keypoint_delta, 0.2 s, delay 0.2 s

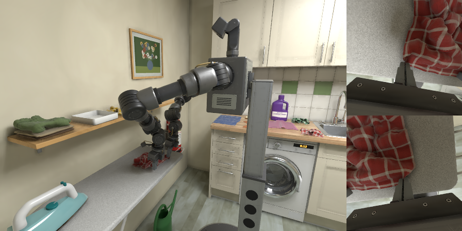R -35 539 1131, -23 97 3, 42 7 90, 2. L -113 539 971, -16 97 16, 46 -7 89, 2. Base. Camera 1451, 0 23 97, 100 1 0

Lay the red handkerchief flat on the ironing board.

R511509495512502499508501491 L511508494507502492511501500 B500500500
